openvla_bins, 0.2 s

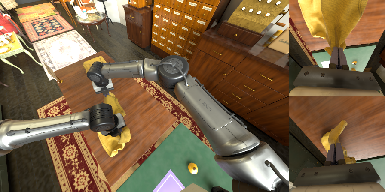R -231 -17 586, -11 52 85, 90 -31 31, 4. L -127 157 472, 8 49 87, 90 -41 15, 2. Base. Head -24 58. Camera 731, 0 -53 -85

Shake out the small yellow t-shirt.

141 129 144 126 126 129 18 140 129 144 130 129 127 1 128 128 128 128 128
